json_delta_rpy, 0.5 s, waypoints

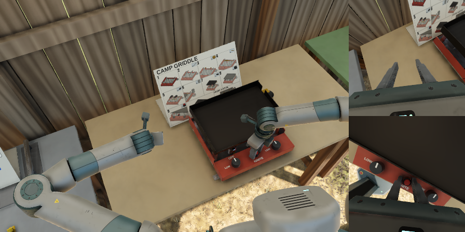R 517 -106 75, 0 0 -100, 66 -75 0, 33. L 567 340 192, 57 0 -82, -1 -100 0, 59. Base. Camera -78 222 1239, 58 1 -82, -6 -100 -5

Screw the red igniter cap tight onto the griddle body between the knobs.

{"right": {"position": {"x": 0.6, "y": 0.0, "z": 1.4}, "rotation": {"roll": 0.0, "pitch": 0.1, "yaw": 26.2}, "grip": 0.18}, "left": {"position": {"x": 0.1, "y": 0.1, "z": 0.0}}, "base": {"forward": 0.0, "left": 0.2, "turn_left": 0.0}}
